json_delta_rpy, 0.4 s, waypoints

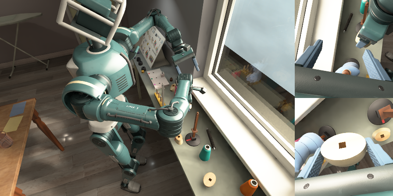R 422 83 229, 11 24 -96, 17 -96 -22, 81. L 420 170 372, 46 -37 -81, -86 -42 -30, 82. Base. Camera 391 -597 941, -20 68 -71, 98 20 -8

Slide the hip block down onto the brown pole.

{"right": {"position": {"x": -23.2, "y": -19.5, "z": 48.0}, "rotation": {"roll": 1.2, "pitch": 17.4, "yaw": -5.2}, "grip": 0.65}, "left": {"position": {"x": 3.2, "y": -10.2, "z": 1.0}, "rotation": {"roll": 3.9, "pitch": -9.5, "yaw": -14.7}}, "base": {"forward": -0.2, "left": 0.0, "turn_left": 0.0}}
